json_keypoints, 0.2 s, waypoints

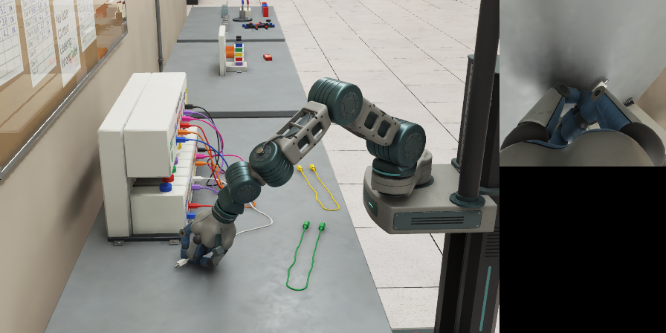R 648 328 4, 45 -21 -87, 63 -61 47, 4, tips 0 6 147, -23 0 93, 0 29 158, 16 0 122. Base. Camera 565 1698 789, -3 -93 -37, -100 4 -1
{"arm": {"points": [594.7, 352.8, 108.3, 640.8, 335.0, -1.8, 655.9, 320.4, 9.6], "thumb": [0.0, 5.7, 147.4], "index": [-23.2, 0.0, 93.4], "middle": [0.0, 28.7, 157.8], "ring": [16.2, 0.0, 121.6]}, "base": [0.0, 0.0, 0.000]}

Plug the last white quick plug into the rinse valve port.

{"arm": {"points": [594.8, 352.8, 107.9, 642.1, 333.8, -1.1, 654.7, 321.6, 8.3], "index": [-23.9, 0.0, 97.9], "middle": [0.0, 12.7, 150.8], "ring": [23.2, 0.0, 108.5]}}
